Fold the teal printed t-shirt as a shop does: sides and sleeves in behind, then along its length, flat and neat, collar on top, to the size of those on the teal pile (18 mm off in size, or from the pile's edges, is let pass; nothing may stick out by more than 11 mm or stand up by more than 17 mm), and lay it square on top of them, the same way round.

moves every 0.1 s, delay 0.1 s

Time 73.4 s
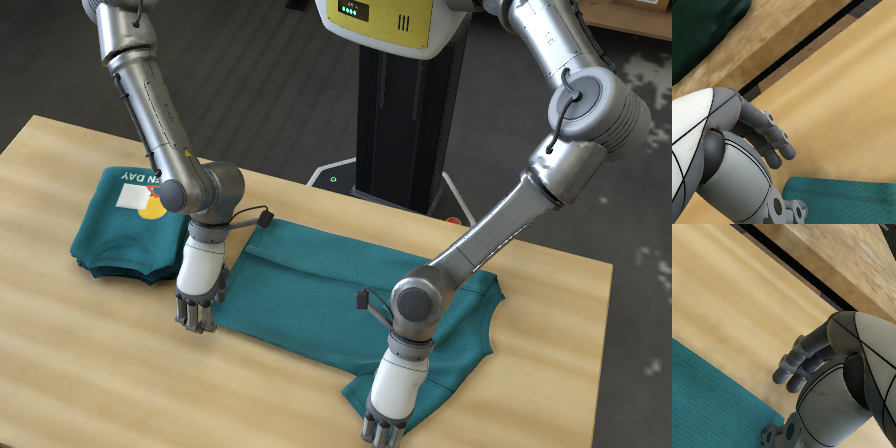C554 R445770397500600500469500405040t514523634i525579636m507579635r489579631e417668482 L516770348500600500531500595039t514477634i525421636m507421635r489421631e585669417

R498507497500500500500 L496508496
R499503499
hold
hold
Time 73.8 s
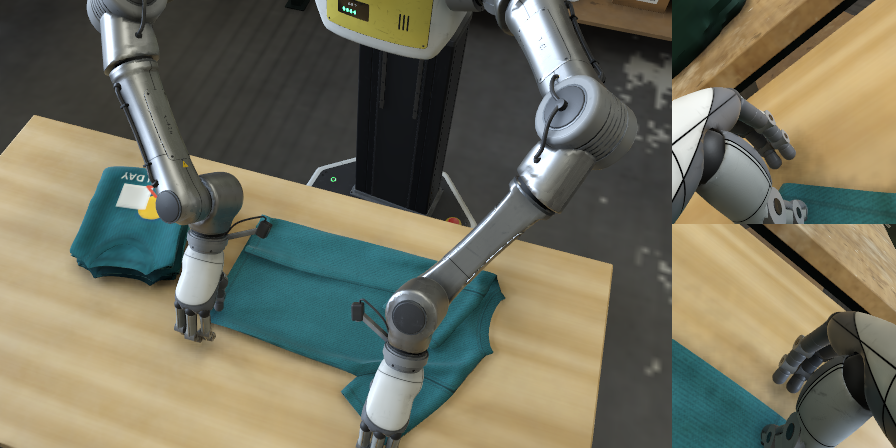C554 R445772396500600501469501405040t514523634i525579636m507579635r489579631e417670481 L515772347500600500531500595039t514477634i525421636m507421635r489421631e583671417

L500499501
hold
R499500502
R499502502 L500502502
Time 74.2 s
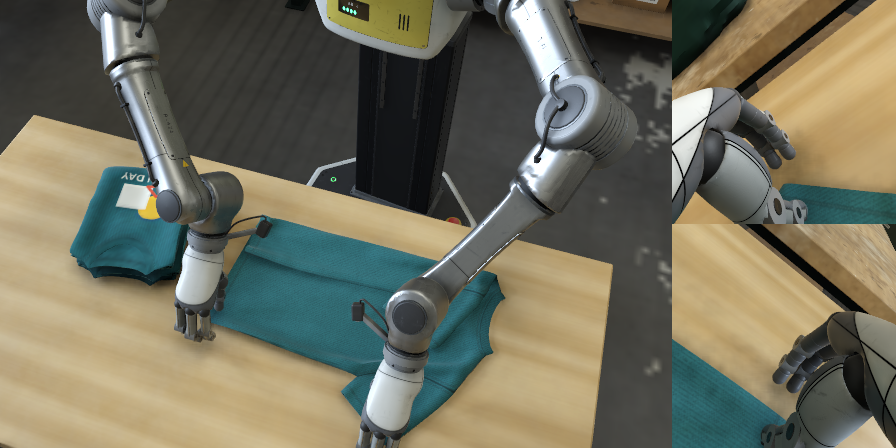C554 R445772396500600500469500405040t514523634i525579636m507579635r489579631e417670481 L515772347500600499531501595039t514477634i525421636m507421635r489421631e583671417

R500504502 L500505502
R500505501 L500507502
R500505501 L501507501
R500505502 L501506501501499500500
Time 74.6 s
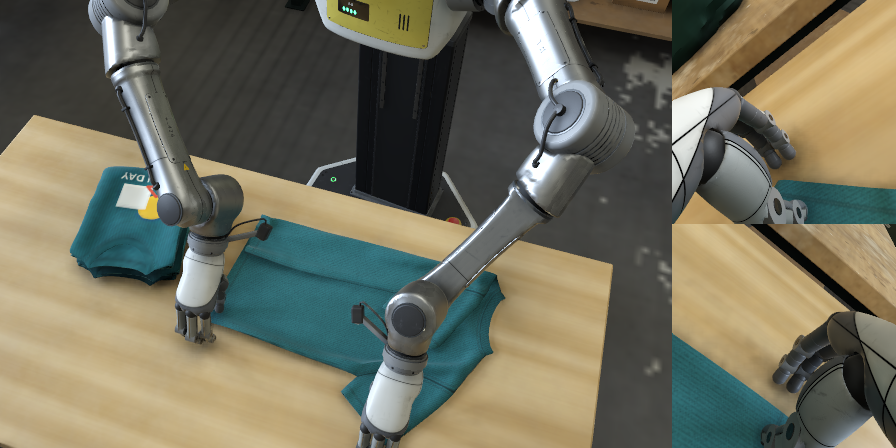C554 R445775396500600501469501405040t514523634i525579636m507579635r489579631e417672481 L515775347500600499531501595039t514477634i525421636m507421635r489421631e582674416

R500504502 L500505502
L500506502500500499500
R500503501
L500505501
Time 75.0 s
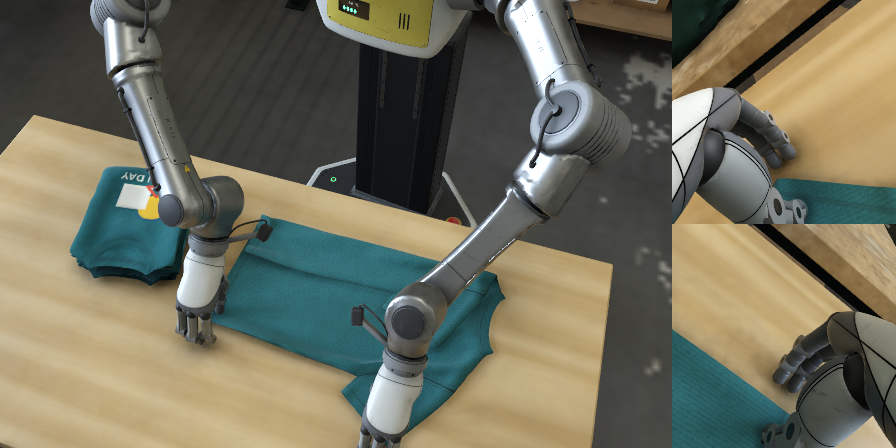C554 R445775396500600500469500405039t514523634i525579636m507579635r489579631e418672481 L515776347501600500531499595039t514477634i525421635m507421635r489421631e581674416

L500504501
hold
Rt500499501 Lt500501500
Li499500500
hold
Lt500501501
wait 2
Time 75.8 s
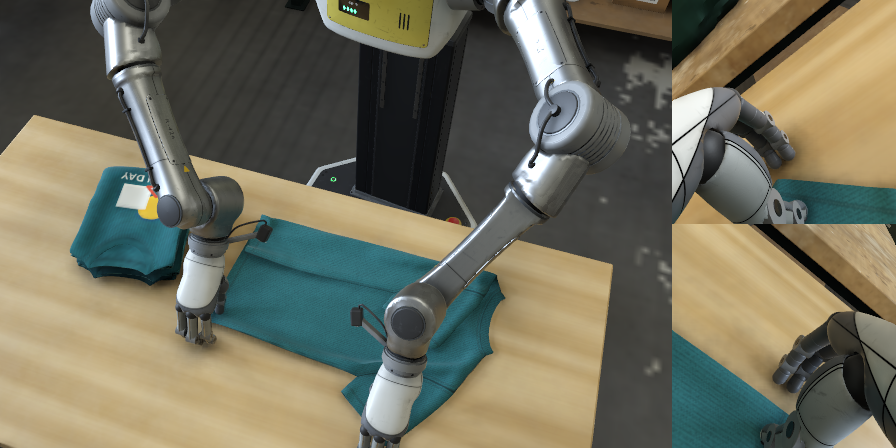C554 R445775396500600501469501405039t514523634i525579636m507579635r489579631e418673481 L515776347501600501531499595039t514477634i524422635m507421635r489421631e581674416

Rt501504500i500495500m500496500r500496500 Lt500498500i501503500m500504500r500503500
Rt501505500i500494500m500495500r500495500 L500503502t501495500i501505500m500505500r500505500
Rt501505500i500494500m500495500r500495500 Li500505500m500505500
Rt501506500i500494500m500495500r500495500 L500503501i500505500m500505500r500505500
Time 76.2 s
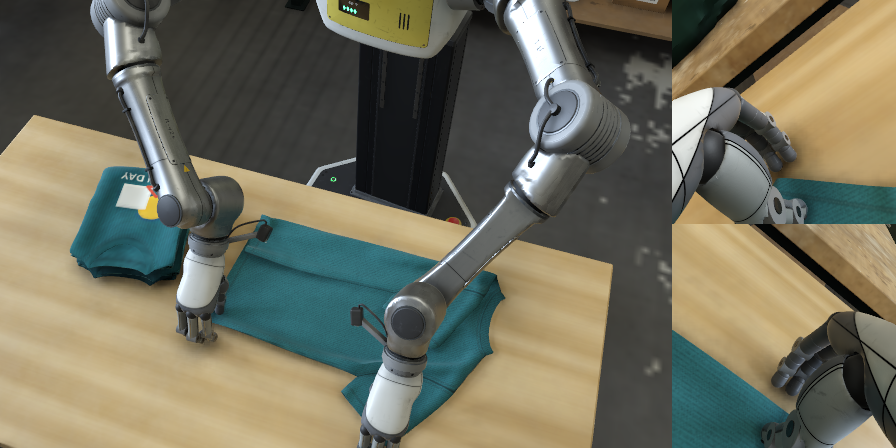C554 R445775396500600501469501405032t514525635i525573636m507574635r489575631e418673481 L515776347501600501531499595033t514475634i525426635m507426635r489425631e581674416

R499503501t501506500i500494500m500495500r500495500 Lt501495500i500505500m500505500r500505500
Rt501507500i500493500m500495500r500495500 Lt501494500i500505500m500505500r500505500
Rt501507500i500493500m500495500r500495500 Lt500499500i500505500m500505500r500505500
R500502500t500502500i500493500m500495500r500495500 Li500505500m500505500r500505500
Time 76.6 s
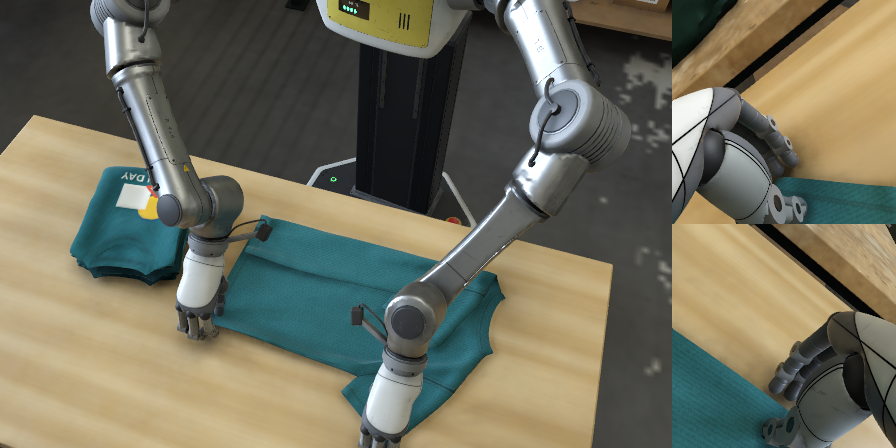C554 R445775396500600501469501405021t515529635i525565636m507568636r489568632e417672481 L515775347501600501531499595025t514474635i525432636m507432635r489432631e581674416

Rt500501499i500493499m500495500r500495500 Li500505500m500505500r500505500
R500503501i500493499m500495500r500494500 Li500505500m500505500r500505500
Ri500494500m500494500r500494500 Li500506500m500506500r500505500
Ri500495500m500494500r500494500 Li500506500m500506500r500505500
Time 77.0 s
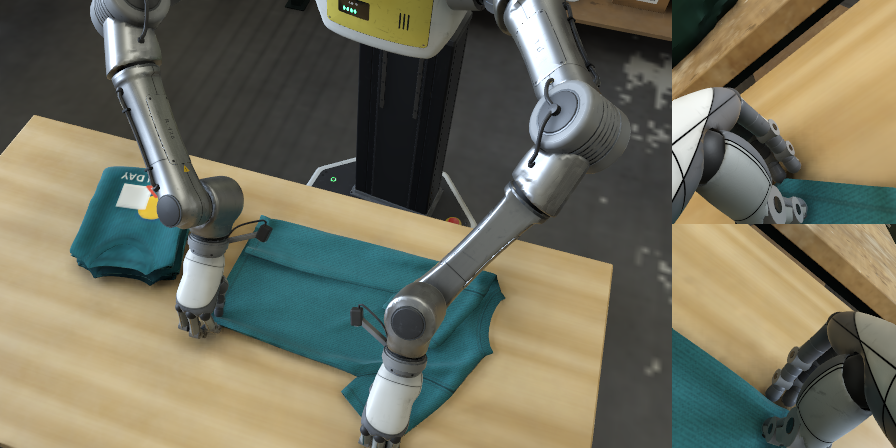C554 R445775396500600501469501405014t515529634i525556636m507561636r489561632e417672481 L515776347501600501531499595020t514475634i525439636m507439636r489438631e581674416

Ri500494499m500494500r500494500 Li500506500m500506500r500505500
Rm500494500r500494500 Li500506500m500506500r500505500
Rm500494499r500494500 Li500506499m500506500r500505500
Rt501510499i499497499m500498499 Lt501488498i499505498m500503498r500506500
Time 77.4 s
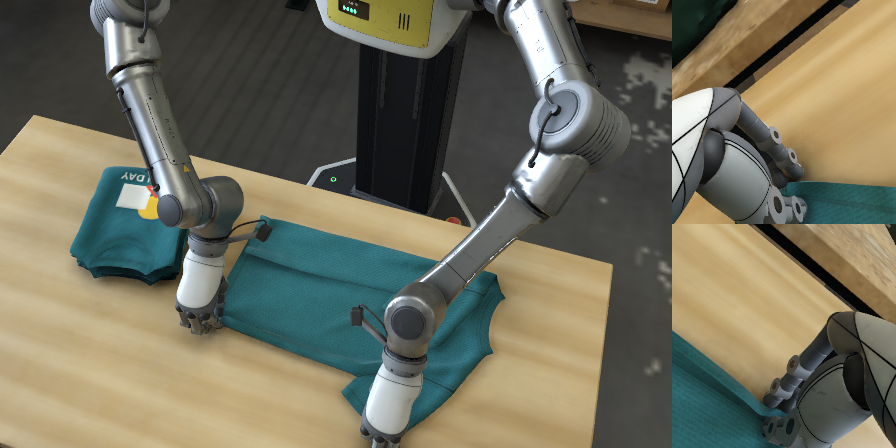C554 R445775396500600501469501405006t515529634i525549634m507553636r489553632e417672481 L515776347501600501531499595012t514475634i525446636m507446636r489444631e581674416

R500503501t503525493i497490496m499495497 Lt503472493i497512495m499506496
Rt505538484i495484491m499491494 Lt505459484i495518491m499509494
Rt505539482i494482490m499489494 L500503501t504464483i495517491m499509495
Rt505538482i493483490 L500503501t504466483i494518490m499510495
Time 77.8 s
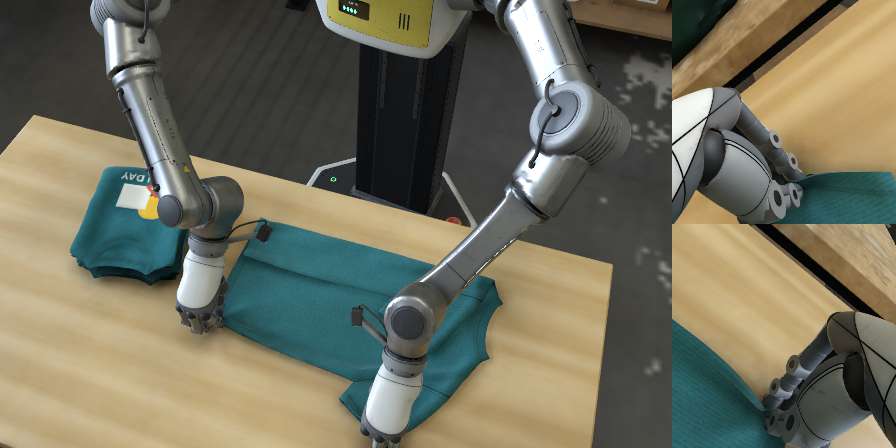C554 R445775396500600501469501405000t516535634i524549634m507552634r489551632e418673481 L515776347501600500531499595000t517462632i524451634m506449634r489449631e581674416

Rt505538482i494481490 Lt504465484i494519490m499511495
Rt505539481m498488494 Lt504465484
Rt505539481 L500503501t504464483
Rt505540481 Lt504464482
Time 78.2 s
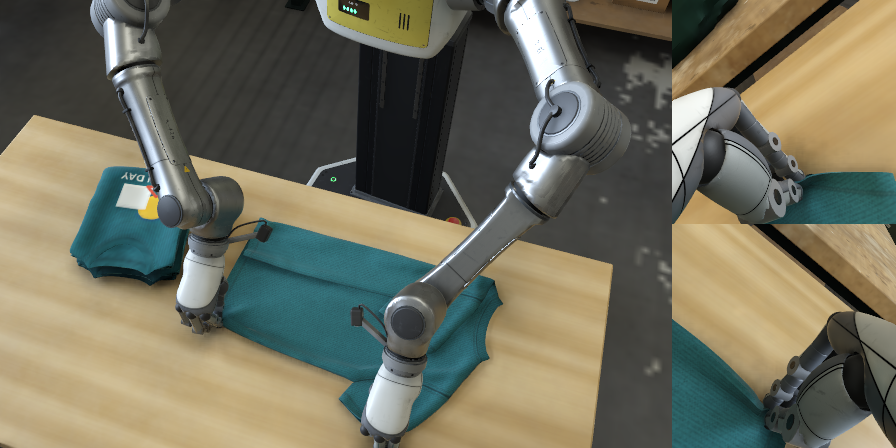C554 R445775396500600500469500405000t516535634i524549634m505551634r489551632e418673481 L515776347501600500531500595000t517461633i525452634m505450634r489449631e581674416

R500503501t505540481m500488494 Lt504464482
Rt505539481 Lt504464482
Rt505540481 Lt504464482
Rt505540481 L500504501t504464482
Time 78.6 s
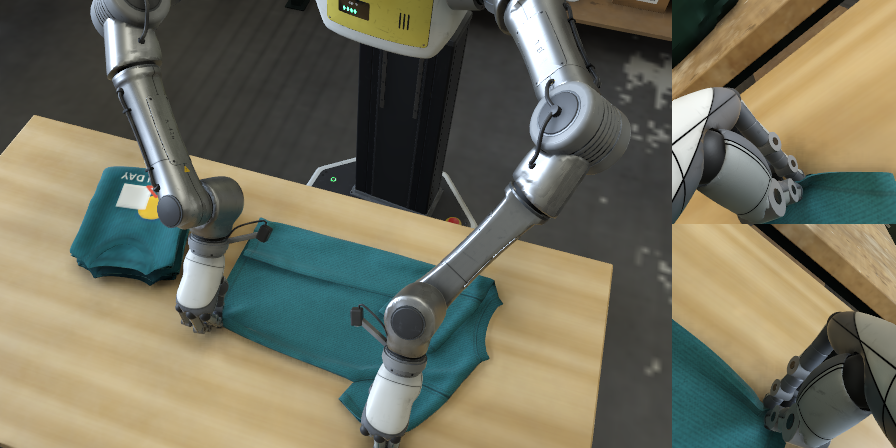C554 R445775396500600500469500405000t516536634i524549634m508550635r489551632e418673481 L515776347501600500531500595000t517461633i525452634m505450634r489449631e581674416

Rt505540481 Lt504464482
Rt505540481 Lt504464482
Rt505540481 Lt504464482
Rt505540481 Lt504464482
Rt505540481 Lt504464482
Rt505540481 L500503501t504464482
Rt505540480 Lt504464482
Rt505540480 Lt504464482
Rt505540480 Lt504464482
Rt505540480 Lt504464482
Rt505540480 Lt504464482
Rt505540480 L501502501t504464482
R500502502t505540480 L501500502t504464482
R500501502499500500500t505540480 L500496502499500501500t504464482
R500500502t505540480 L500492502t504464482
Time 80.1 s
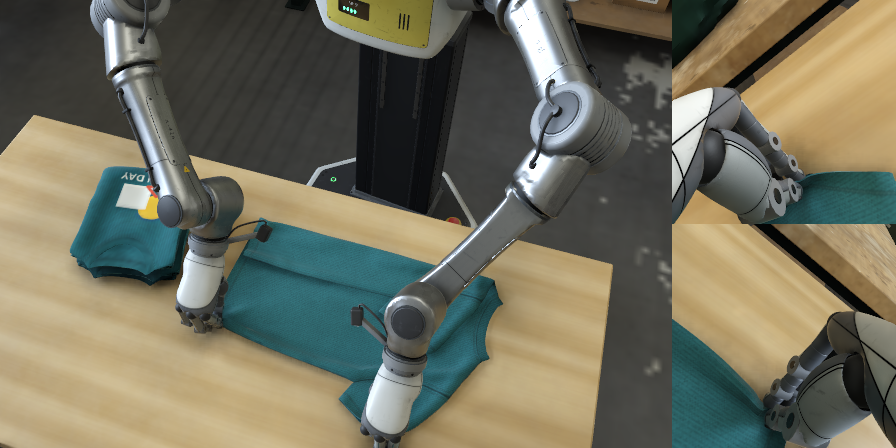C554 R445775396500600500469500405000t516536634i524549634m508550635r489551632e417672481 L515775347500600500531500595000t517461633i525451634m505450634r489449631e582674416

R500498503t505540480 L501487503t504464482m500511494
R500496503498500501500t505540480 L501484505499500501500t504464482
R500495503t505540480 L502482507t504464482
R501493504498500500500t505540480 L503480509498500500500t504464482
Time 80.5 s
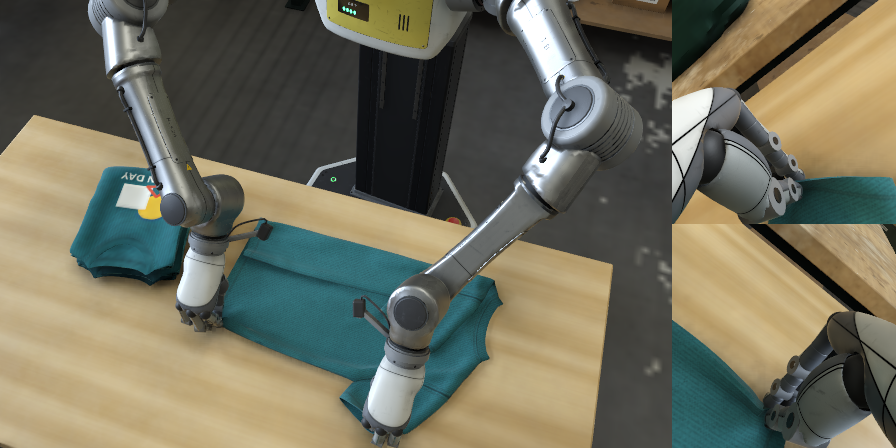C554 R445774396499600498469498405000t516536634i524549634m508551635r489551632e417671481 L516770348499600499531502595000t517460633i525451634m507450635r489449631e586670417

R501493505497500500500t505540480 L503479512498500500500t504464482
R501493506497500501500t505540480 L504480514498500501500t504464482
R502494506497500501500t505540480 L504482515497500501500t504464482e512489504
R502494506497500501500t505539480 L505483516497500501500t504464482
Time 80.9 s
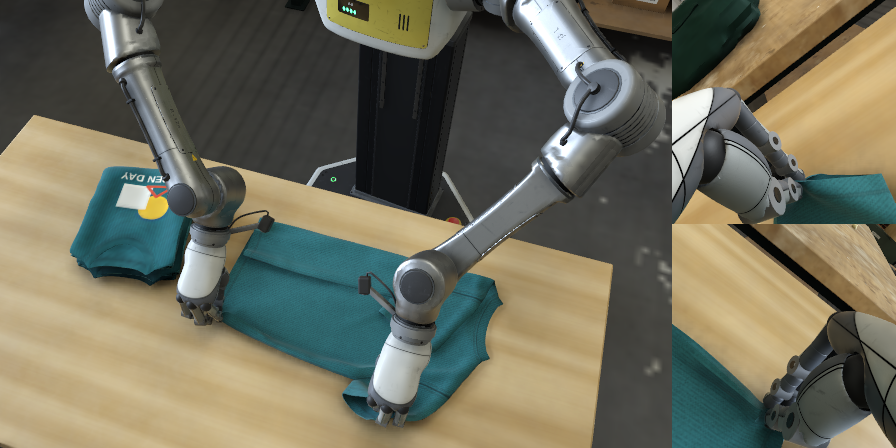C554 R446772398499600494469494405000t516537634i524549634m508551635r489551632e416668482 L517761353498600494531506595000t517460633i525451634m507449635r489449631e593665419

R501495506497500502500t505539480 L505484516497500501500t504464482
R501495507497500502500t505539480 L505485517497500501500t504464482
R502495507497500501500t505539480 L505487519497500501500t504464482
R501495507496500501500t505539481 L506488520497500501500t504464482
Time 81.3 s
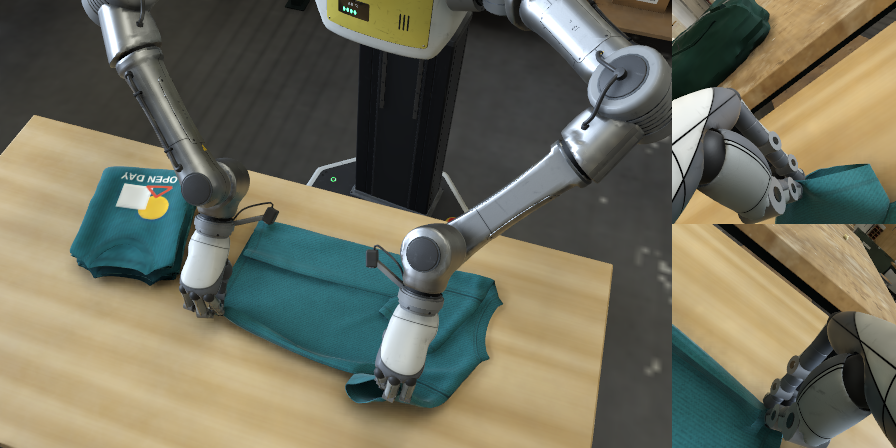C554 R446770400497599490469489406000t516537634i524549634m508551635r489551632e415666483 L519755360496599489531511595000t517460633i525451634m507449635r489449631e600662421

R501496508496500502500t505539481 L507489521496500501500t504464481
R502497508496500502500t505539481 L506490521496500502500t504464481
R502497508496500501500t505539481 L506491521496500502500t504464481e512497505
R502497508496500501500t505539481 L506493521496501501500t504464481e510498504
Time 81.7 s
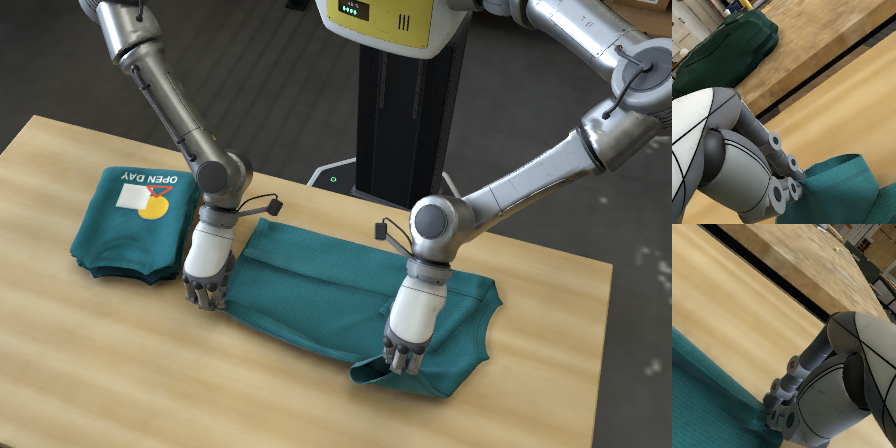C554 R447768402495598483470483406000t516537634i525549634m508551635r489551632e413666485 L522751368494598483530518594000t517460633i525451634m507449635r489449631e608661424

R502497508496500501500t505539481 L506493522496501501500t504464481
R502497508496500502500t505539481 L507494523497500501500t504464481
R502498508496500502500t505539481 L507496523497500501500t504464481
R502498508495500501500t505539481 L507497523496500501500t504464481
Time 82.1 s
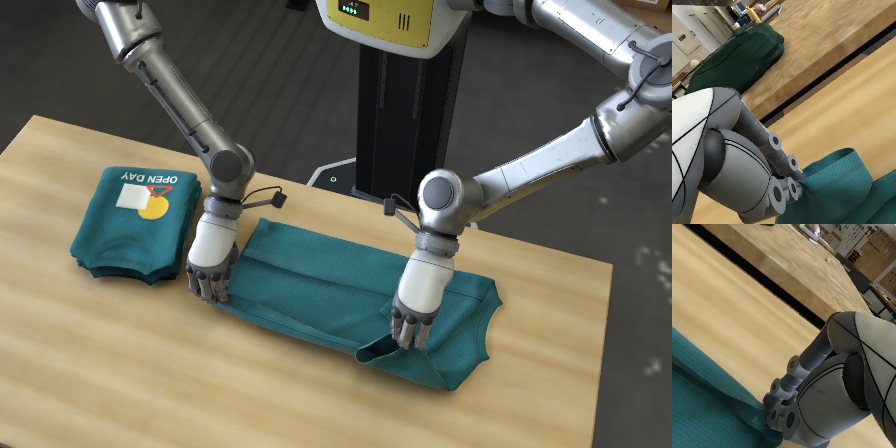C554 R448767405492597478470476408000t516537634i525549634m508551635r489551632e412666486 L525748377492597477530524592000t517460633i525451634m507449635r489449631e614662426

R502499508495500501500t505539481 L507498523496500501500t504464481
R502499508496500502500t505539481 L507499523496500502500t504464481e507505503
R502499508496500502500t505539481 L507501522496500502500t504464481e504504502
R502499508495500501500t505539481 L507502522496500501500t504464481e504506501
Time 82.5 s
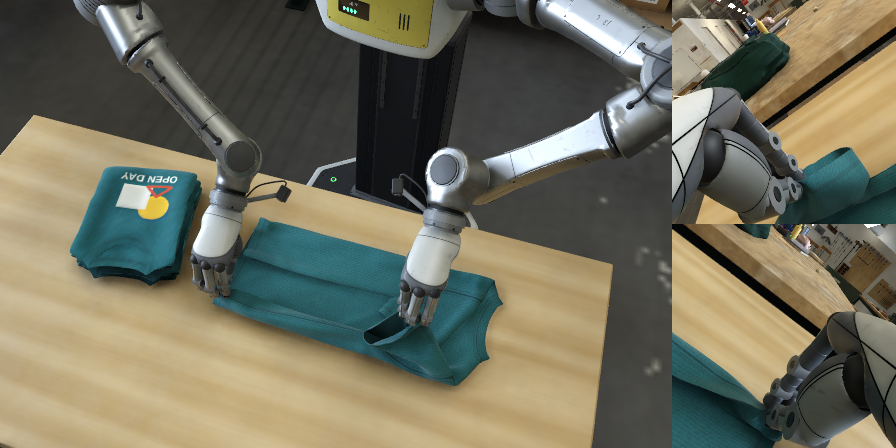C554 R449767408490595471471470409000t516537634i525549634m508551635r489551632e410667486 L528748387490595471530531590000t517460633i525451634m507449635r489449631e618664428

R502500508495500501500t505539481 L506503522496500501500t504464481
R502500508496500502500t505539481 L507504523496500501500t504464481
R502501508496500502500t505539480 L507505522496500501500t504464481
R502501508496500501500t505539480 L507507522496500501500t504464481
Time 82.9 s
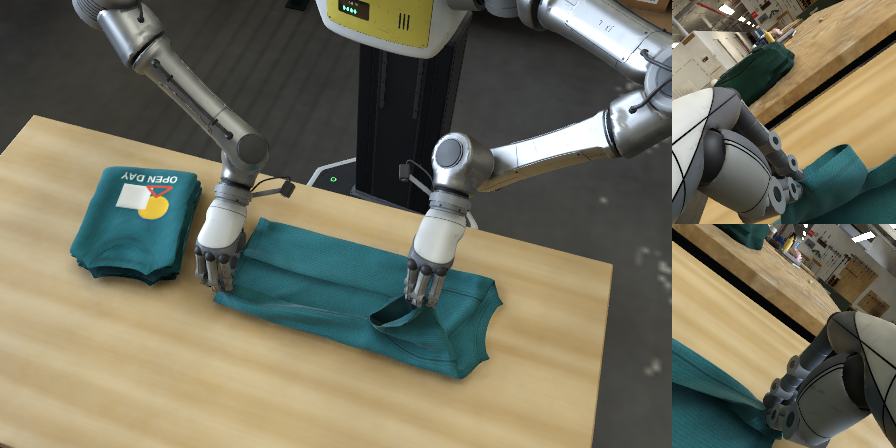C554 R450767410489593465472463411000t516537634i525549634m508551635r489551632e409670487 L531750396488593465529537588000t517460633i525451634m507449635r489449631e621668429

R501502508496500501500t505539480e502505498 L506509522496500501500t504464481
R501502507495501501500t505539481e504504496 L505510521496500502500t504464481e498515498
R505503507496500501500t505539481e517495488 L506511520496500502500t504464481e497515497
R505504507497500501500t505539480e540475476 L506512518496500501500t504464481
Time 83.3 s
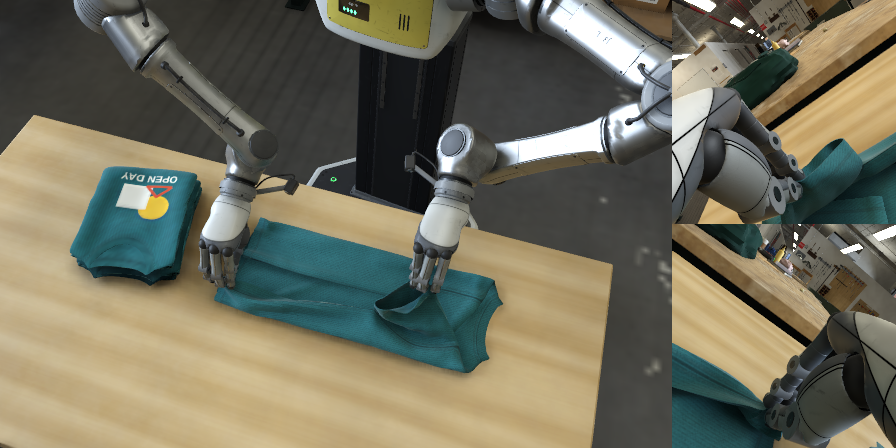C554 R451768413488591459472457414000t516537634i525549634m508551635r489551632e412670485 L534754404486590459528543586000t517460633i525451634m507449635r489449631e622675429

R502503506496500502500t505539480e555467471 L506514517496500501500t504464481
R500502506496501502500t505539480e552476476 L505516516497500501500t504464481
R499502505497501502500t505539481e543487482 L504517515497500501500t504464481e500527500
R499504505498501502500t505539481e535495486 L502518513t504464482e502530502
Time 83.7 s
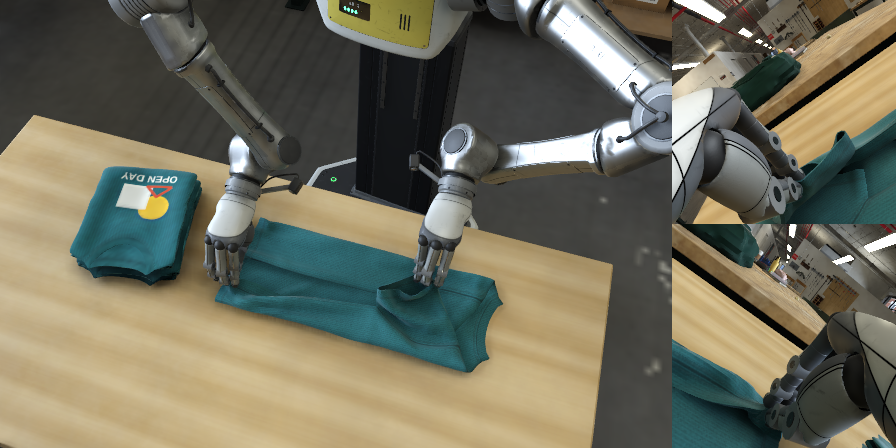C554 R451770415486588454473452416000t516537634i525549634m508551635r489551632e432659475 L536761410485588455527548583000t517460633i525451634m507449635r489449631e621684428

R500504504498501501500t505539480e526500490 L502518511498500500500t504464482e499524501
R500504503t505539480e518503493 L502517508498500500500t504464481e496518499
R500503503499500501500t505539481e512504495 L501515505t504464481e495514499
R500503502t505539481e508504497 L501512503t504464481e496509500
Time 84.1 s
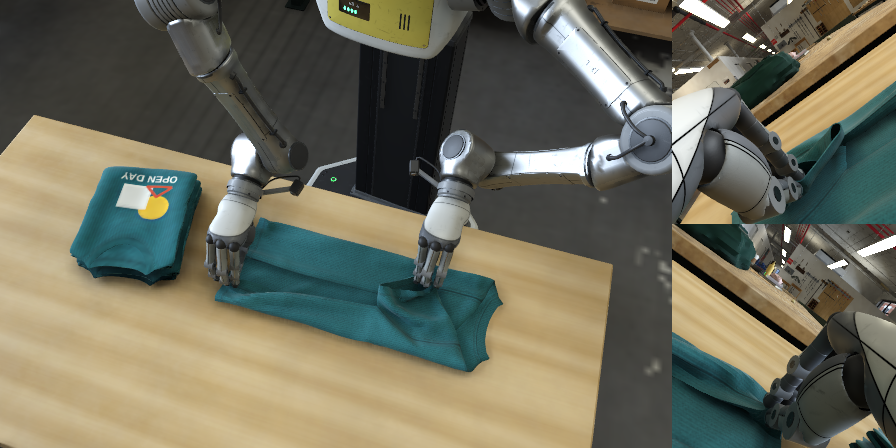C554 R451771416485587452473450418000t516537634i525549634m508551635r489551632e441659472 L537769413485587453527550582000t517460633i525451634m507449635r489449631e620693428

R500502502t505539481e504504498 L500509503t504464481
R500502502t505539480e504503498 L500507502t504464481
Rt505539480 L500503501499500500500t504464481
Rt505539480 Lt504464481
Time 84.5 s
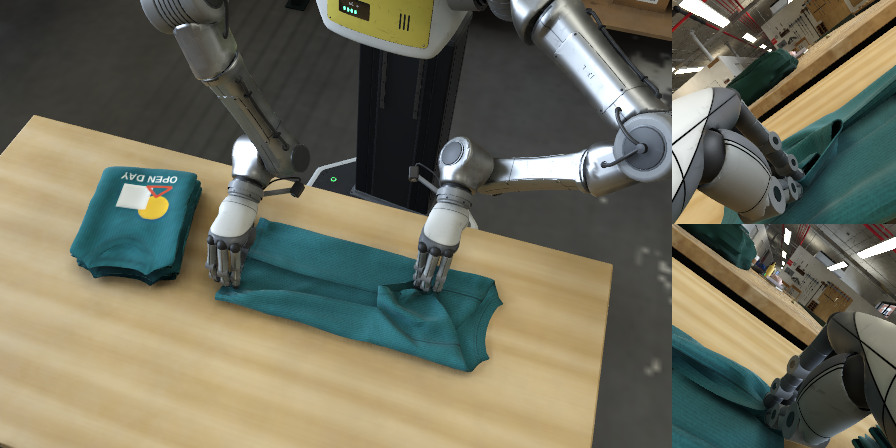C554 R451772416485587452473450418000t516537634i525550634m508551635r489551632e442660471 L537772414484587452527550582000t517460633i525451634m507449635r489449631e619695428

Rt505539480 L499500502t504464481
Rt505539480 Lt504464481
Rt505539480 Lt504464481
Rt505539480 Lt504464481
Rt505538482m497489493 L500499501t504465483m498511493
Rt503529488i497490495m498496496r500505500 Lt502475489i496510495m499504496r500495501
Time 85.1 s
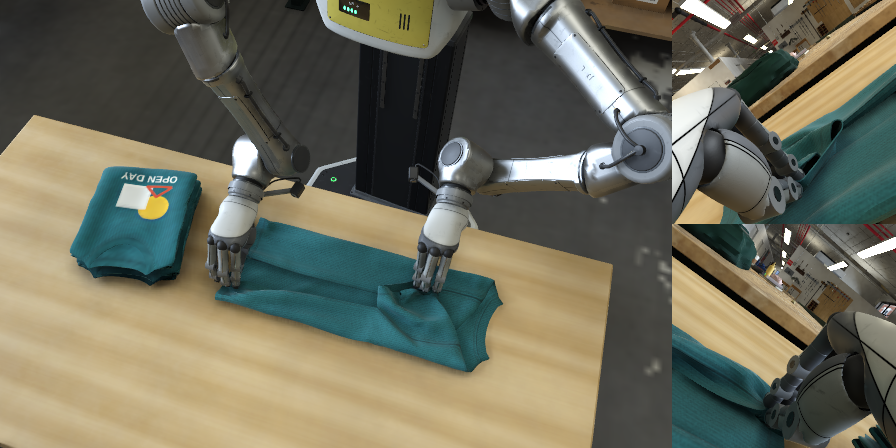C554 R451772416485587452473450418000t516537634i525550634m508551635r489551632e442660471 L537772414484586452527550582000t517460633i525451634m507449635r489449631e619696428

Rt500508497i500507500m500511500r500510500 Lt500495497i500492500m500489500r500485501
Rt499494500i500519501m500516500r500523502 Lt498509501i502482502m500486500r500483500
Rt498489501i499520501m499515500r500516500 Lt498513502i504481501m499482500r500489499
Ri499516501m499512501 Lt498514502i502485500r500492499
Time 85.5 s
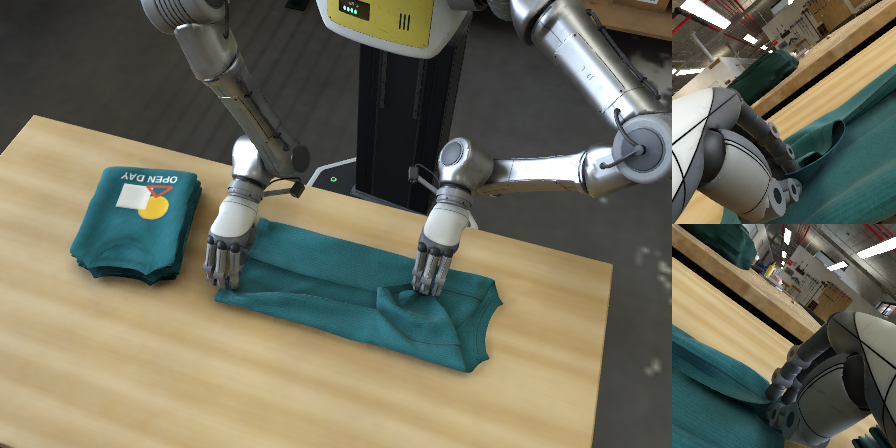C554 R451772416485587452473450418015t516534633i525566635m507566635r489571633e442660471 L537772414484586452527550582015t516466634i525433636m507434635r489432631e619696428

Rt499495501i499506500m499506500 Lt499505500i500494499m500494500
Rm500502500 Lt500501500i500500499
Ri500499500 Li500501500
hold
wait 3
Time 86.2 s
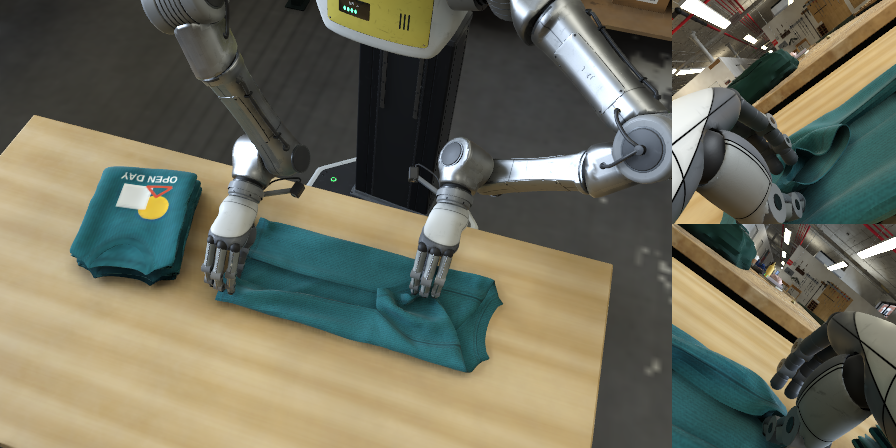C554 R451772416485587452473450418026t515530634i525572635m507572635r489572632e442660471 L537772414484586452527550582026t515470634i525428635m507428635r489428631e619696428

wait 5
R500498504 L500497504
R501497506 L501496506
R502494509 L503494509
R503492512 L504492512
R504488513501500500500 L504488512501500500500
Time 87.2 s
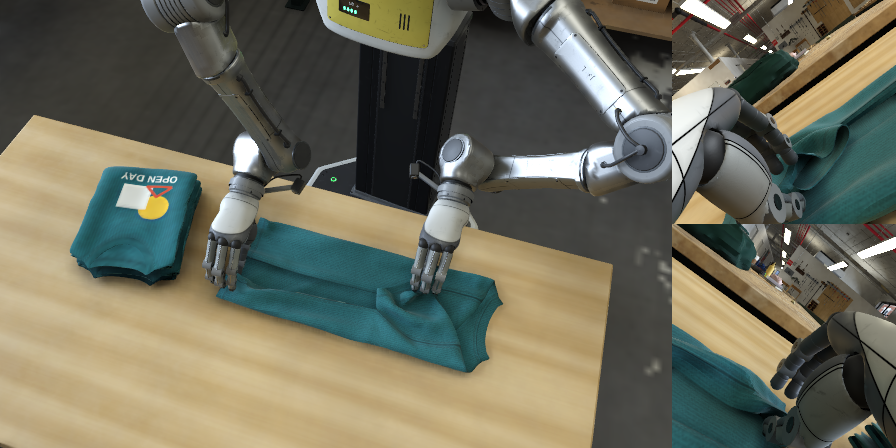C554 R452771418485587452473450418026t515530634i525572635m507572635r489572632e442658472 L538770416484586452527550582026t515470634i525428635m507428635r489428631e620696429

R504485513502500499500 L503484511503500500500
R503482511504500498500 L502481509504500499500e504484501
R502480508505500498500 L500481508505500498500e501478498
R501479506505500498500 L499484505504500498500e483463488
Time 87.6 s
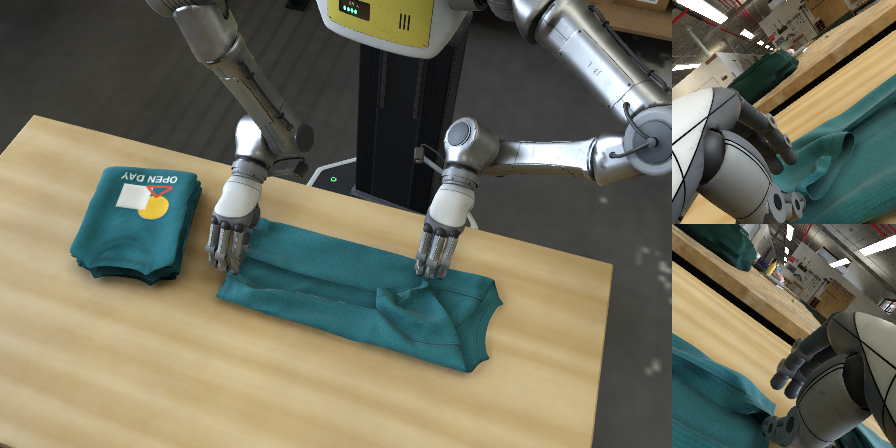C554 R454764423486589456472454416026t515530634i525572635m507572635r489572632e442649475 L540764421485589456527546584026t515470634i525428635m507428635r489428631e622690429

R501481506505500498500 L501490502e480466488
R500488504 Le489483494
hold
hold
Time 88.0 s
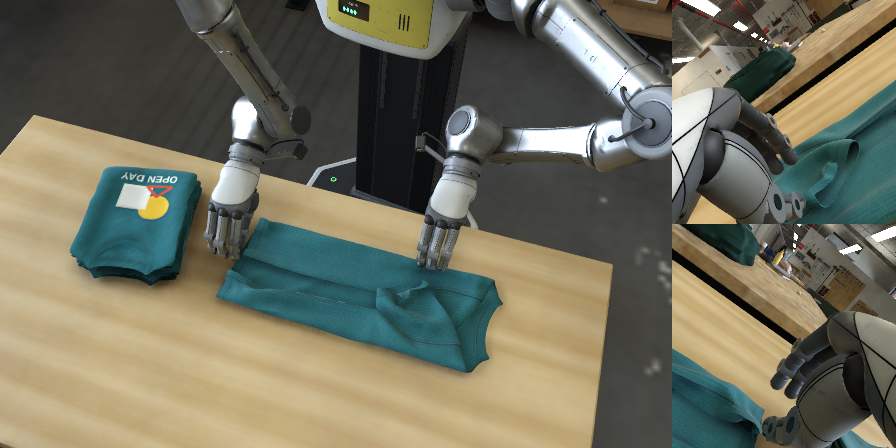C554 R454758425488591461472459413026t515530634i525572635m507572635r489572632e442642477 L540761421486590459528544586026t515470634i525428635m507428635r489428631e617681426

R500499501
hold
Lt501493500i501489501m500496502r500499500
Lt505473497i502465499m500482504r499488503
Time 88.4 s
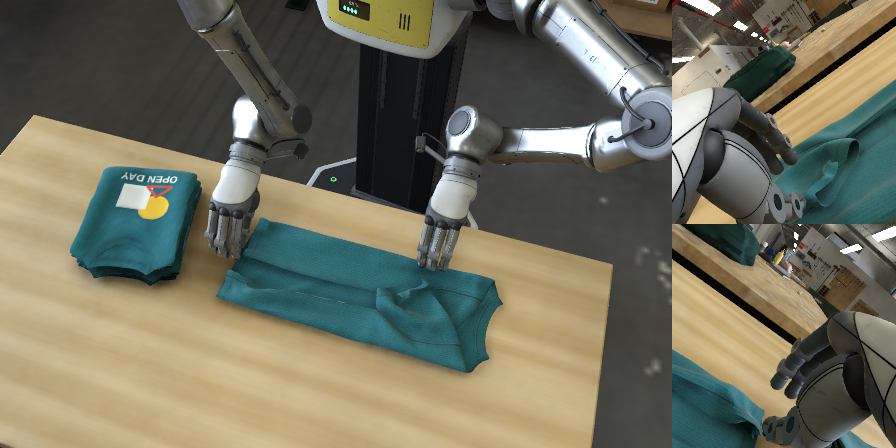C554 R454758425488591461472459413026t515530634i525572635m507572635r489572632e442642477 L540761421486590459528543586026t515470634i525428635m507428635r489428631e617681426

Lt510448485i503439486m500444500r497458501
Lt512440472i502436472m498420480r495440491
Lt510453471i501457473m498438476r493436473
Lt505477483i500482485m498467477
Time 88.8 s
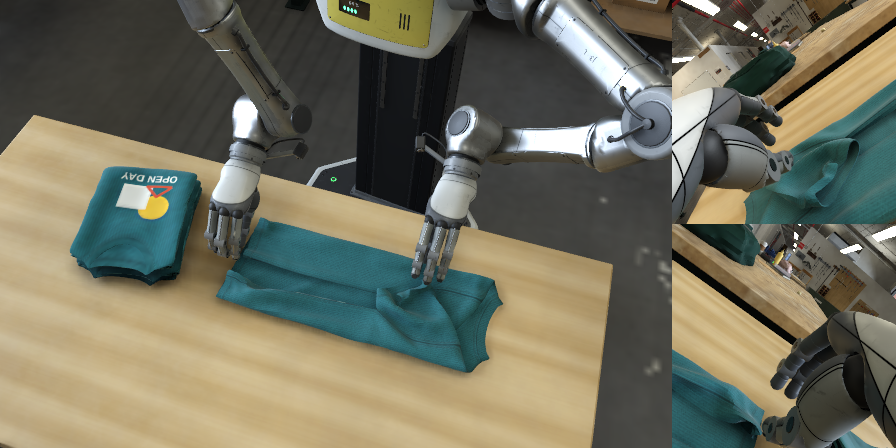C554 R454758425488591461472459413026t515530634i525572635m507572635r489572632e442642477 L540761421486590459528543586039t526412616i528357617m506355628r485374628e617681426

Lt502494494i500493493m499487488
Lt501496495r499494493
hold
Rt501507500i501511501m500504502r500501500
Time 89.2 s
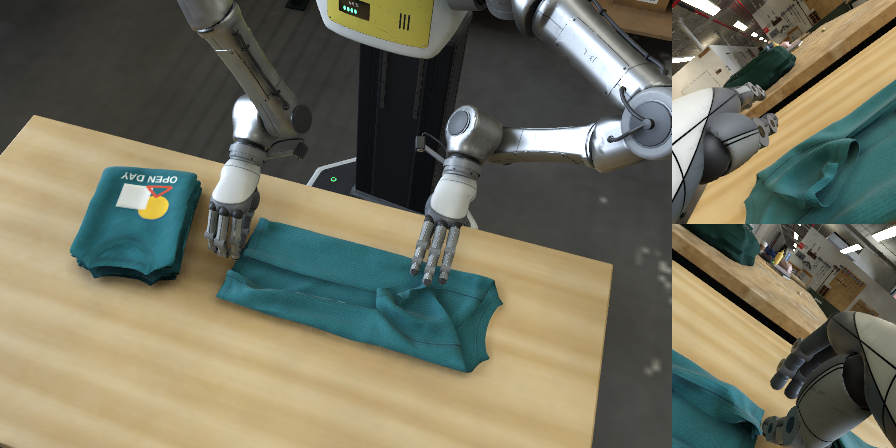C554 R454758425488591461472459413026t515530634i525572635m507572635r489572632e442642477 L540761421486590459528543586041t530397602i529346605m504334610r481345606e617681426

Rt506532495i503540498m500517504r499513502
Rt510554483i503559487m500552501r497540500
Rt513561471i503563471m499578482r494567485
Rt510545471i501537477m498563476r494562476
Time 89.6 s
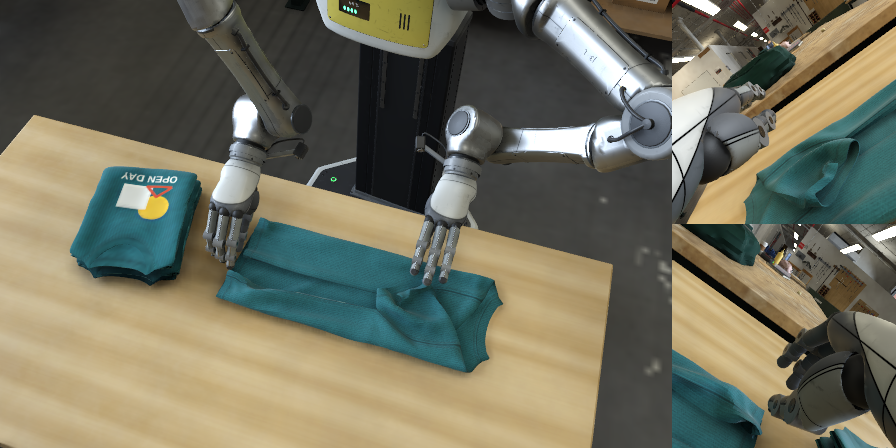C554 R454758425488591461472459413029t523571626i528623629m507611640r487602634e442642477 L540761421486590459528543586039t530396601i529345605m504334610r481344605e617681426

Rt505522482i500517486m498532480
Rt502509491i500508492m499511490r498512491
Rm500508492r499507493
Ri500504496m500506494 L499499501
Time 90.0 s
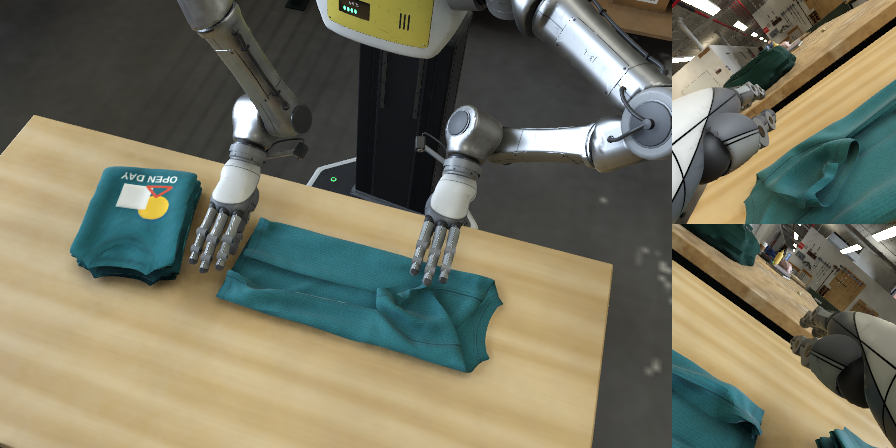C554 R454758425488591461472459413036t530604602i529652607m505661615r481652610e442642477 L540761421486590459528543586039t530396601i529345605m504334610r481344605e617681426

R501500502501500500500 L497500501501500500500
R503501503 L495500501
R506502504502500499500 L492500501502500499500e489494494
R508504505503500499500 L489501501503500498500e483492492
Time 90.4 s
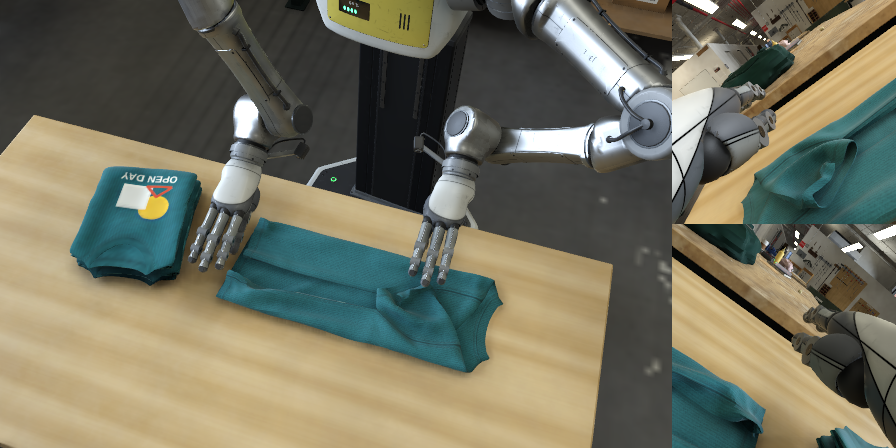C554 R455759425488592462471460413039t530605601i529655604m505665610r481656606e443642477 L539761421487591460528542586039t530396601i529345605m504334610r481344605e615680425

R510505505504500499500 L486502503505500498500e486497494
R512507506505500499500 L484504504506500498500e492504495
R513508507506500498500 L485505504506500498500e495510497
R512509508506500498500 L486506504506500498500e495511498
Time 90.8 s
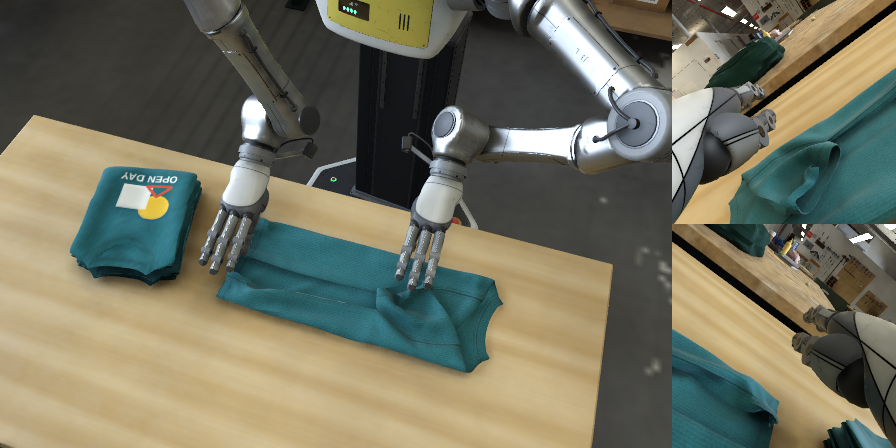C554 R460762428489594468471466410039t530605601i529655604m505665610r481656606e446642476 L532763422489594467529534589039t530396601i529345605m504334610r481343605e610682423

R510510507506500498500 L487507504506500498500e492507497
R509511507506500498500 L488508504506500498500
R507512508506500498500 L491510503506500498500
R505513508506500498500 L494510503506500498500
